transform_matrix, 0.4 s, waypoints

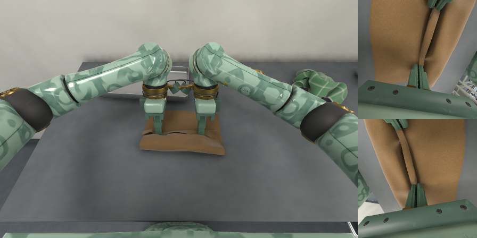R 420 -69 879, -37 1 -93, 93 -2 -37, 2. L 423 64 877, -37 1 -93, -93 2 37, 2. Base. Head 0 55. Camera 156 0 1317, 57 0 -82, 0 -100 0
right matrix: 0.021 0.928 -0.371 0.420 1.000 -0.019 0.010 -0.069 0.002 -0.371 -0.928 0.879; gripper: 0.002
left matrix: -0.020 -0.928 -0.373 0.423 -1.000 0.018 0.008 0.064 -0.001 0.373 -0.928 0.877; gripper: 0.002
base: 0.000 0.000 0.000
head: 0.000 0.960

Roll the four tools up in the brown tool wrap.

right matrix: 0.021 0.928 -0.372 0.433 1.000 -0.019 0.009 -0.069 0.002 -0.372 -0.928 0.887; gripper: 0.030
left matrix: -0.021 -0.927 -0.375 0.423 -1.000 0.019 0.010 0.064 -0.002 0.375 -0.927 0.876; gripper: 0.003
